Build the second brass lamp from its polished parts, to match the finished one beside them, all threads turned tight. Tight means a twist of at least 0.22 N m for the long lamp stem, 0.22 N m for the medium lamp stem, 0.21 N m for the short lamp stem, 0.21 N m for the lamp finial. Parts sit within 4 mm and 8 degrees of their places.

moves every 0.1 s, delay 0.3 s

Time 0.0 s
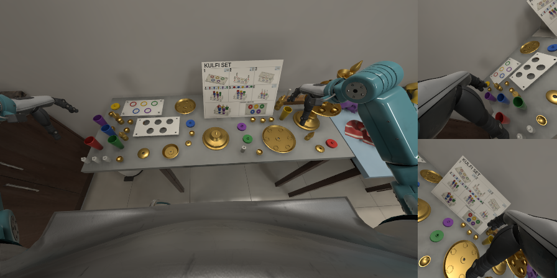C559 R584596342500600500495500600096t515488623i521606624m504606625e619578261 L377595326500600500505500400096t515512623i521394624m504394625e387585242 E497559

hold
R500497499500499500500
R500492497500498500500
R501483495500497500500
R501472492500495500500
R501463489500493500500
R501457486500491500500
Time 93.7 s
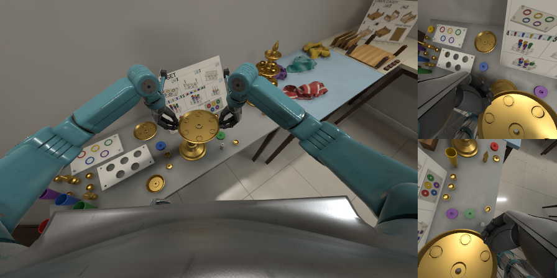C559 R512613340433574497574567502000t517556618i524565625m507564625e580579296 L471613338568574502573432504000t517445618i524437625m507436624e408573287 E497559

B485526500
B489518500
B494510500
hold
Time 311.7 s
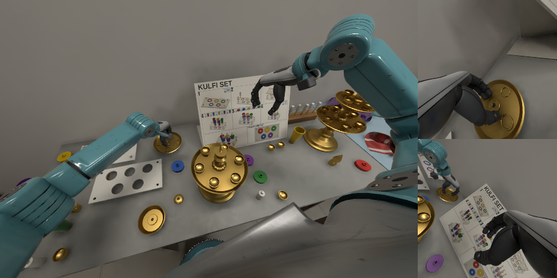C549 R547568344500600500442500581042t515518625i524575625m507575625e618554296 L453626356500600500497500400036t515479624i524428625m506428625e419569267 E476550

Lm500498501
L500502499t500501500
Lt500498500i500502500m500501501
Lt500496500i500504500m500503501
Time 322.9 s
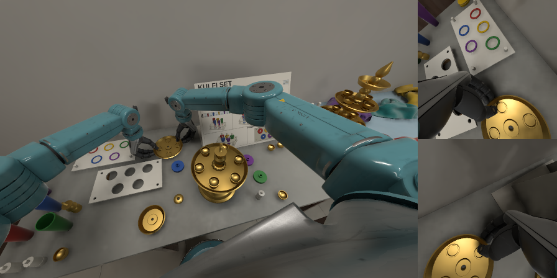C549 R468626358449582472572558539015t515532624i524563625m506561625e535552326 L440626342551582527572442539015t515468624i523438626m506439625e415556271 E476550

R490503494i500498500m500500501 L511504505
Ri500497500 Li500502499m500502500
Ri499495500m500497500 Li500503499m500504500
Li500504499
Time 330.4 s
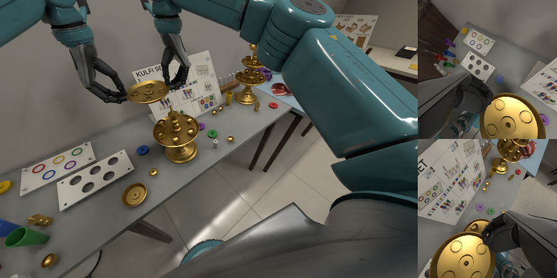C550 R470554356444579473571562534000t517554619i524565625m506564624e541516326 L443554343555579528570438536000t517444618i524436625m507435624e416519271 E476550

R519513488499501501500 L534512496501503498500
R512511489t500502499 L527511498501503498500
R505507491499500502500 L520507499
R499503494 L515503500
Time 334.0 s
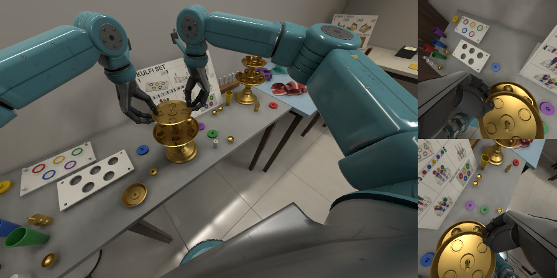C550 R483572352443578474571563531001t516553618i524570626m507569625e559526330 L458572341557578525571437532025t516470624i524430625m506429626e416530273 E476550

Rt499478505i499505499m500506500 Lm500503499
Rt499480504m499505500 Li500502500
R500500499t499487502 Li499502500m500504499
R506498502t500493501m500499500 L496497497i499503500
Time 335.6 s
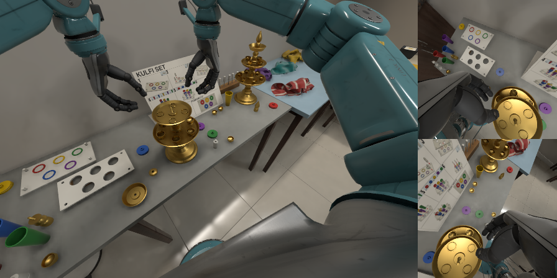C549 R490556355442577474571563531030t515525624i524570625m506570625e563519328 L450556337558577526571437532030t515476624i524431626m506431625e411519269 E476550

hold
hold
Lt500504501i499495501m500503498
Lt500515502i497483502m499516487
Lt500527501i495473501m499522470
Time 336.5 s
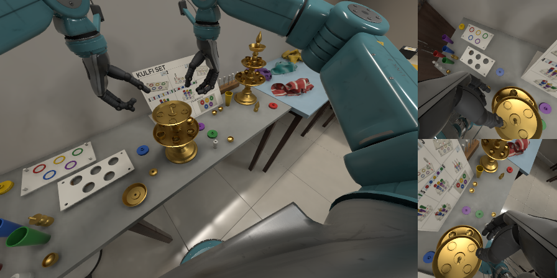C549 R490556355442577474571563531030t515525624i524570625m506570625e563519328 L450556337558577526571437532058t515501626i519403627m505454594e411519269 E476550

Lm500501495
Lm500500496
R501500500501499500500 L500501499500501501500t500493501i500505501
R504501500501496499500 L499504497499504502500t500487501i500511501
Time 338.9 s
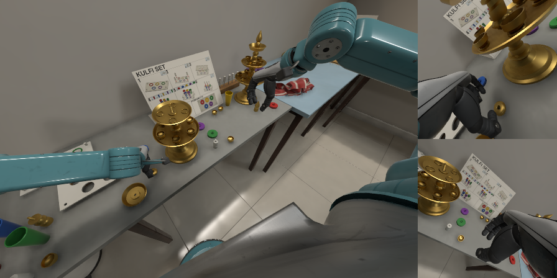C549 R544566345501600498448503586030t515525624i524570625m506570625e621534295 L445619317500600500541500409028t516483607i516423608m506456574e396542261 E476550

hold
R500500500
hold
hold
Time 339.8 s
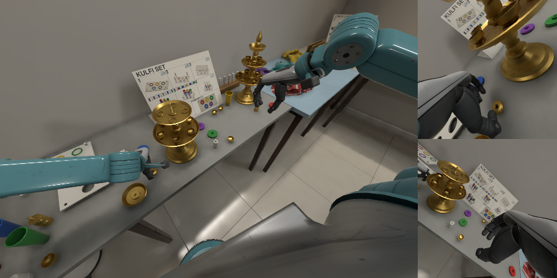C549 R548567344499600500441499581030t515525624i524570625m506570625e624535290 L445623317500600500541500409029t516483607i516423608m506456574e397544261 E476550

L500515500e504507502
L500507500
L500502500
hold
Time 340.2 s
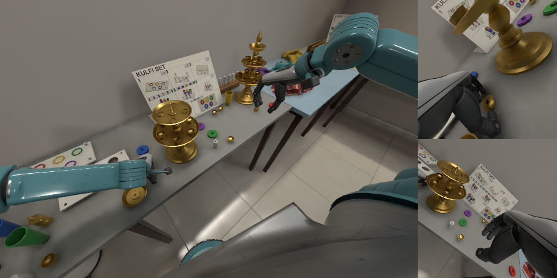C549 R548567344499600500441499581030t515525624i524570625m506570625e624535290 L445632317500600500541500409028t516483607i516423607m506456574e399550261 E476550

hold
Lt501495500i501505500
hold
Li501505500
Lt500497500i500505500
hold
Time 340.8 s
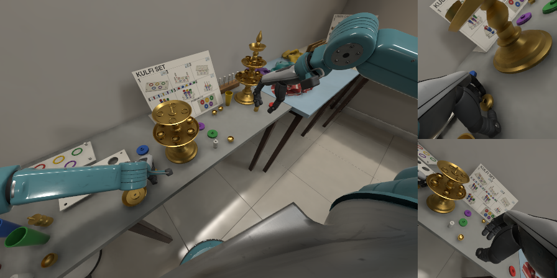C549 R548567344499600500441499581030t515525624i524570625m506570625e624535290 L445632317500600500541500409023t516480607i517426607m506456574e399550261 E476550

Li500505501
Lt500503500i500501500
Lt500500499i500502499m500500498
Lt500497498i500503498m500500497
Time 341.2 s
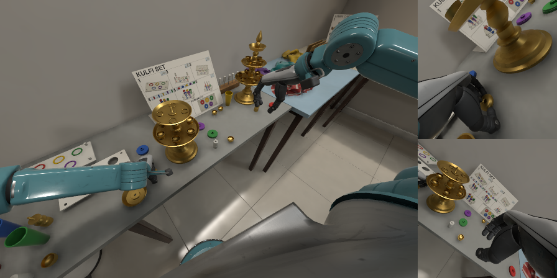C549 R548567344499600500441499581030t515525624i524570625m506570625e624535290 L445632317500600500541500409019t516478607i517431608m506456574e399550261 E476550

Lt500496499i501504499m500500497
Lt501495499i501506499m500500497
Lt500497500i500504500m500500497
L500498500t500499500i500503500m500500497
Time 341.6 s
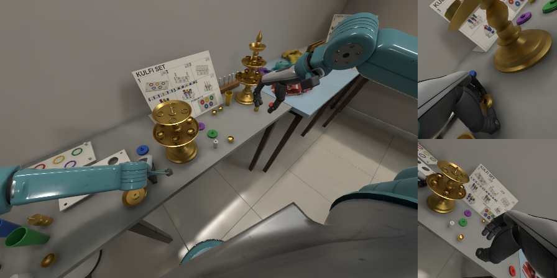C549 R548567344499600500441499581030t515525624i524570625m506570625e624535290 L445632317500600500541500409018t516477606i517432607m506456572e399550261 E476550

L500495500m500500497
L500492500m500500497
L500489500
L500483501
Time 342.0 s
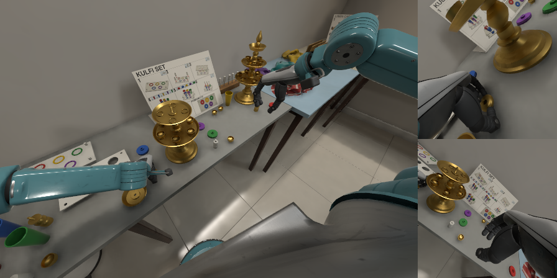C549 R548567344499600500441499581030t515525624i524570625m506570625e624535290 L445631317500600500541500409017t517477607i517432608m506456567e399549261 E476550

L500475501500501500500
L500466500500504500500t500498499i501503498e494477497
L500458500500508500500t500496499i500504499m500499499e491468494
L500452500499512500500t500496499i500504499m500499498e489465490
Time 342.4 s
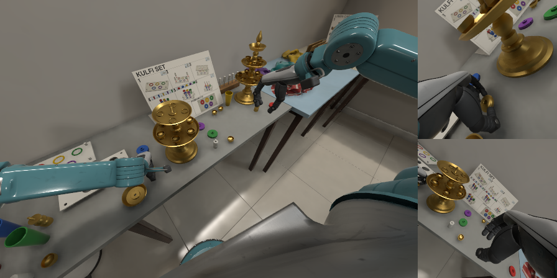C549 R548567344499600500441499581030t515525624i524570625m506570625e624535290 L445624317500600500540500408016t517476606i517434607m506456566e397545260 E476550

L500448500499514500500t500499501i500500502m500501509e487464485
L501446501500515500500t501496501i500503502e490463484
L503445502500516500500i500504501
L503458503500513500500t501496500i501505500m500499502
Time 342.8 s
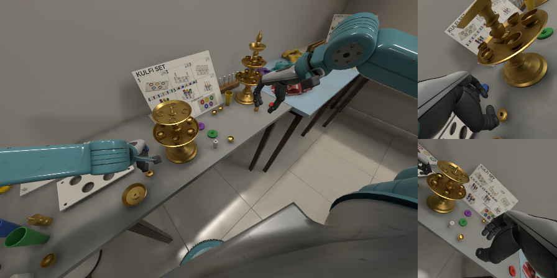C550 R548567344499600500441499581030t515525624i524570625m506570625e624535290 L445604317500600500525500403011t517473606i518438607m506456567e392531256 E476550

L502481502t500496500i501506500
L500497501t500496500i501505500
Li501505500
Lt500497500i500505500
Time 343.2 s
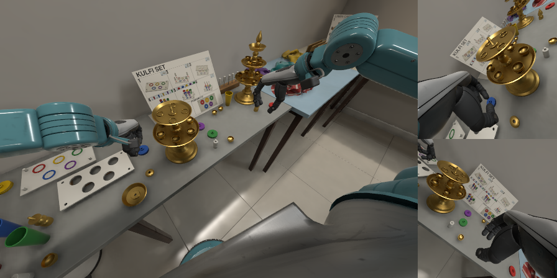C549 R548567344499600500441499581030t515525624i524570625m506570625e624535290 L446587318500600500508500400004t518468607i519442608m506457574e390521251 E476550

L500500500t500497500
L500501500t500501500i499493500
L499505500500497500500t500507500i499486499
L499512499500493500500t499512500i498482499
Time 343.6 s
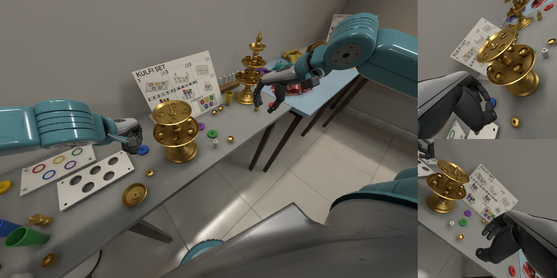C549 R548567344499600500441499581030t515525624i524570625m506570625e624535290 L446587318500600500508500400000t518464607i519448608m506456574e390521251 E476550

L498523499500487500500t499515500i498482499
L496534498500481500500t497513501
L494543498500477500500t499508500i499493500e511525517
L493547498500475500500e514528518
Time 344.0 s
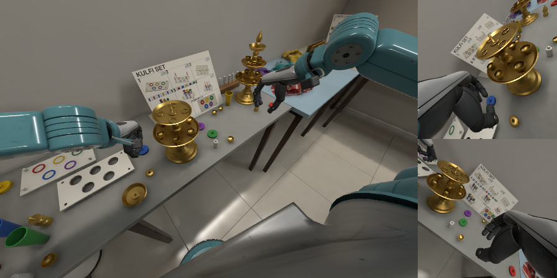C549 R548567344499600500441499581030t515525624i524570625m506570625e624535290 L446592318500600500519500402018t517476607i517429607m506456574e391524254 E476550

L494544497500477500500e515530516
L495538497500481500500e513528512
L496528498500487501500
L497517499500492501500
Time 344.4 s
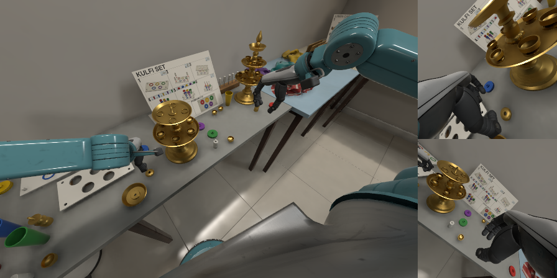C550 R548567344499600500441499581030t515525624i524570625m506570625e624535290 L443611317501600500551500414029t516483607i516423607m506456574e396536260 E476550

L499508499500496500500
hold
L500500500
hold
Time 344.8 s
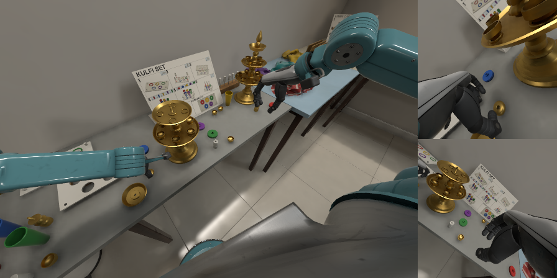C549 R548567344499600500441499581030t515525624i524570625m506570625e624535290 L442620316500600500563500422029t516483607i516423607m506456574e399542263 E476550

hold
L500506500
L500513500
L500522501
L500526500e506515502
L500522500e505512502
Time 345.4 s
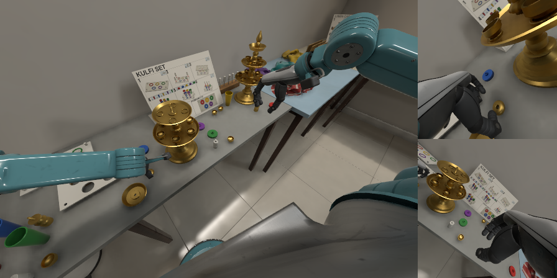C549 R548567344499600500441499581030t515525624i524570625m506570625e624535290 L442622316500600500563500422029t516483607i516423607m506456574e399544263 E476550

L500515500e503508501
hold
L500502500
hold
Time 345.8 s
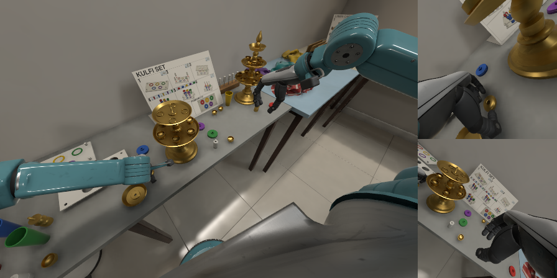C549 R548567344499600500441499581030t515525624i524570625m506570625e624535290 L442631316500600500563500422029t516483607i516423607m506456574e401549263 E476550

hold
Lt500495500i500505501
hold
Lt501496500i501505500
Lt501497500i501505500
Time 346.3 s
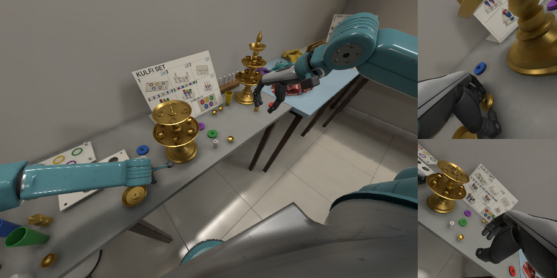C549 R548567344499600500441499581030t515525624i524570625m506570625e624535290 L442632316500600500563500422028t516483607i516423607m506456574e401550263 E476550

Li501505500
Li500505500
Lt500503500i500501500
Lt500500499i500502499m500500499
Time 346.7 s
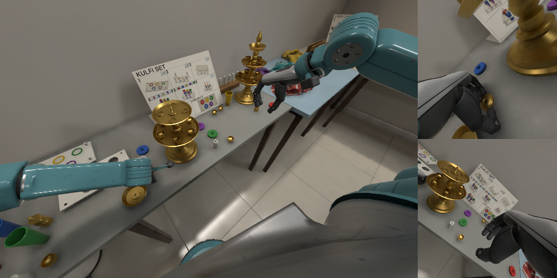C549 R548567344499600500441499581030t515525624i524570625m506570625e624535290 L441632316500600500563500422019t517478607i517430608m506456574e401550263 E476550

Lt500497498i501503498m500500497
Li501504498
Lt500497499m500500497
Lt500496499i501506499m500500497
Lm500500497
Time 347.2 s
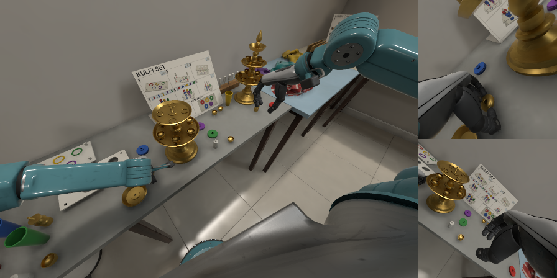C549 R548567344499600500441499581030t515525624i524570625m506570625e624535290 L442632316500600500563500422018t517477606i517432607m506456572e401550263 E476550

Lt500496499i501507499m500500497
Lm500500497
hold
Lm500500497
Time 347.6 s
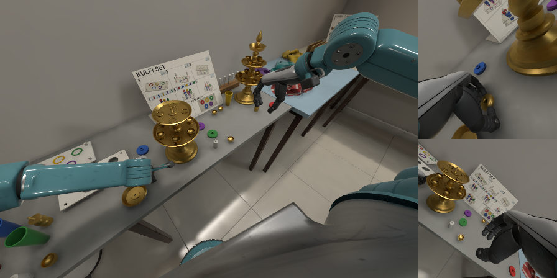C549 R548567344499600500441499581030t515525624i524570625m506570625e624535290 L442632316500600500563500422017t517476606i518432608m506456568e401550263 E476550

hold
hold
L500498500m500499498
L500494500
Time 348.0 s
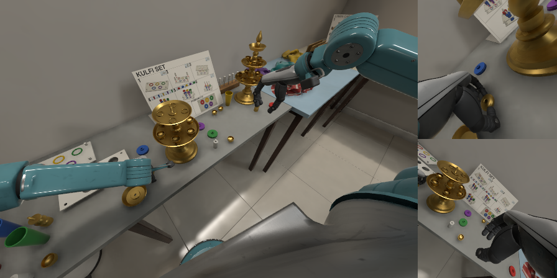C549 R548567344499600500441499581030t515525624i524570625m506570625e624535290 L442632316500600500563500422017t517476607i518432608m506456565e401550263 E476550

L500491500
L500488500
L500483500
L501476501500501500500
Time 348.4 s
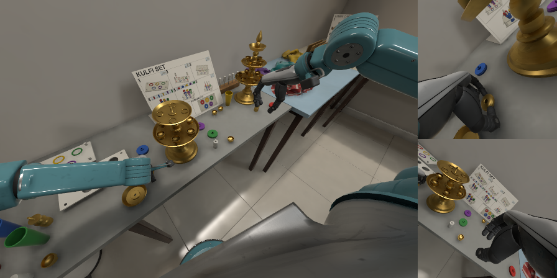C549 R548567344499600500441499581030t515525624i524570625m506570625e624535290 L442629316500600500563500422017t517476607i518432608m506455563e401549263 E476550

L503469502500504500500e496478499
L504462504500507501500e495473498
L505456507500511500500e494470496
L507452508500514500500e494469494
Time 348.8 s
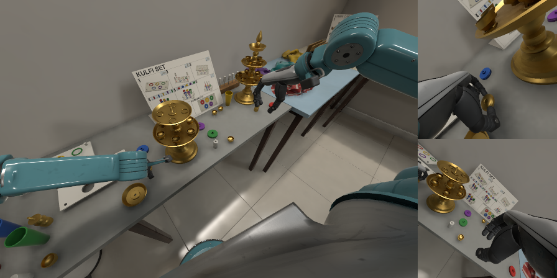C549 R548567344499600500441499581030t515525624i524570625m506570625e624535290 L442620316500600500561500421017t517476607i518432608m506455563e399542263 E476550

L508450508500515500500e494470492
L508450509500515500500e495470491
L509451509500515500500e498471492
L510451511500514500500e500472493
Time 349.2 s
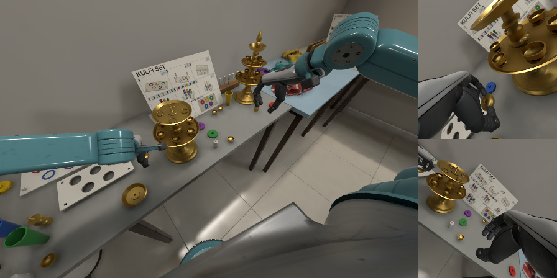C549 R548567344499600500441499581030t515525624i524570625m506570625e624535290 L445597320500600500542501409017t517476607i518432608m506455563e396529260 E476550

L511451512499514500500
L513453513499515500500
L515459516500514499500
L519468520500513499500
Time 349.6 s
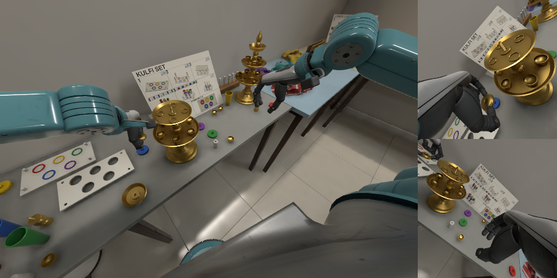C549 R548567344499600500441499581030t515525624i524570625m506570625e624535290 L449578324499600500524500403017t517476607i518432608m506455563e396517257 E476550

L525480527500513500500
L530492532501513500500e528499522
L531502532501511500500
L527506529501508500500
